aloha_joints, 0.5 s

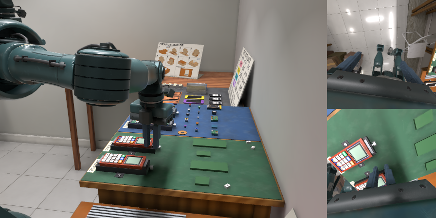R joints 79 104 -91 123 -94 79 15, 279 -453 56, 0 1 -100, 8 -100 -1, 18. L joints 122 49 -90 125 -58 97 -102, 313 162 270, 0 0 -100, 0 -100 0, 110. Torso joints 372. Base. Camera -349 -828 428, 83 44 -34, 47 -88 0
[2.132, 0.849, -1.567, 2.176, -1.021, 1.700, -1.775, 1.00, 1.380, 1.818, -1.582, 2.154, -1.634, 1.376, 0.264, 0.17, 0.372, 0.000, 0.000, 0.000]

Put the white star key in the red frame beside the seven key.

[2.129, 0.850, -1.569, 2.179, -1.024, 1.698, -1.774, 1.00, 1.353, 1.878, -1.578, 1.713, -1.538, 1.346, 0.075, 0.17, 0.373, 0.000, 0.000, 0.000]
